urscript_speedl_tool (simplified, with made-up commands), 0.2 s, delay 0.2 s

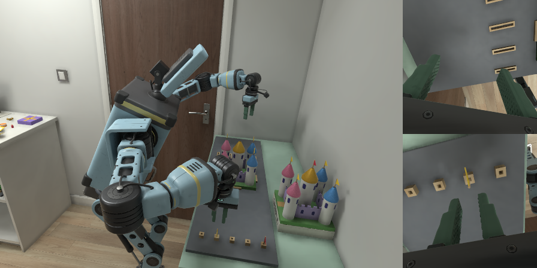R 91 600 662, 1 100 8, -99 -1 15, 22. L 297 456 1354, 0 100 0, -56 0 -83, 74. Base. Camera 1570, 2 40 92, 100 -5 0

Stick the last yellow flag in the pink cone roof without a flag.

right: speedl(in_tool([0.008, -0.001, 0.099, 0.00, 0.00, 0.00]), a=5)
right: rq_move(203)
left: speedl(in_tool([0.000, 0.000, 0.000, 0.00, 0.00, 0.00]), a=5)
left: rq_move(83)
set_base([0.000, 0.000, 0.00])
